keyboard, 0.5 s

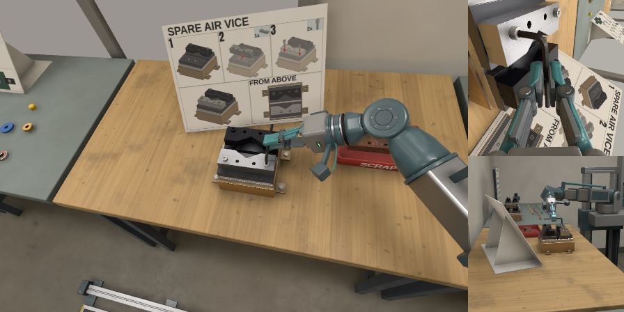R 24 494 338, -87 46 20, -45 -89 10, 5. Base. Camera 638, -11 84 52, 99 12 0

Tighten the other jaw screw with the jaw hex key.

> z10
